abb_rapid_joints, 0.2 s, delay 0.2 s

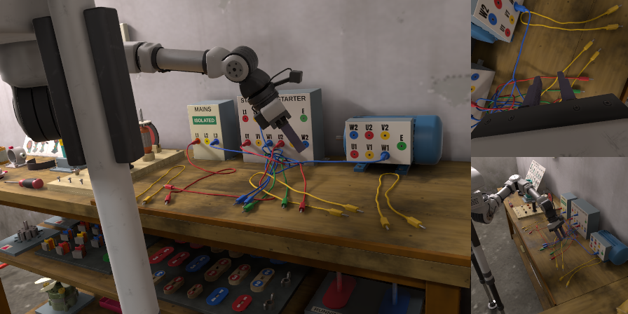R joints -28 102 92 126 96 53 153, 586 -335 122, 13 -49 -86, -97 -25 -1, 32. Torso joints 572. Base. Camera -287 -426 343, 93 26 -26, 24 -97 -11
MoveAbsJ [-27.5,102.0,92.3,126.0,95.7,53.5,152.5], vmax, fine, tool0;
g_MoveTo 31.5;
Set_torso [571.9];
Set_base [0.0,0.0,0.0];

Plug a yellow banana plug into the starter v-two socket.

MoveAbsJ [-13.5,97.8,97.4,121.5,97.2,51.1,161.0], vmax, fine, tool0;
Set_base [0.2,0.0,0.0];
